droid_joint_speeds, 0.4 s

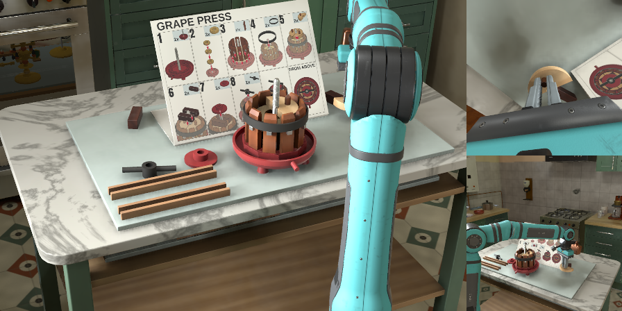R joints 42 3 99 0 78 -4, 526 -423 76, 0 0 -100, 62 79 0, 11. Camera -651 798 914, 69 -50 -52, -58 -81 1

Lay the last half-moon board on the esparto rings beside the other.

[-0.17, -0.16, -0.10, -0.02, 0.26, 0.76, 1.00]
